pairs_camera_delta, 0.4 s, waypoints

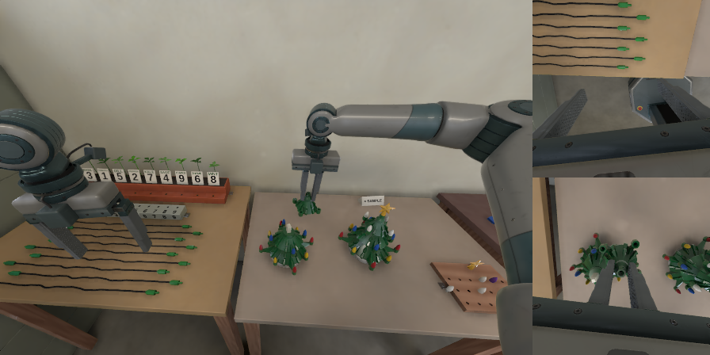R 141 64 602, 0 81 59, 100 5 -7, 24. L -343 158 398, 0 82 57, 99 -7 10, 128. Base. Camera 1373, 0 -82 -58

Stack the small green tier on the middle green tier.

R: position x=-62 y=+38 z=-48 rotation rx=-0.7 ry=+1.0 rz=+0.7 grip=-24 | L: position x=-1 y=+0 z=+0 | base forward=+0 left=+0 turn_left=+0.0
